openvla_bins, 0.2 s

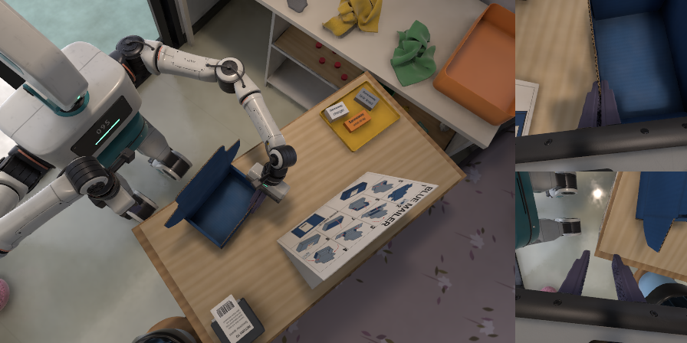R -351 85 884, -5 30 95, 71 68 -18, 40. L -17 123 1076, -34 63 70, -79 -59 15, 3. Base. Camera 1113, 5 -30 -95

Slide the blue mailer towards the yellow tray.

128 128 128 128 128 128 80 130 110 133 129 121 104 0 128 128 128
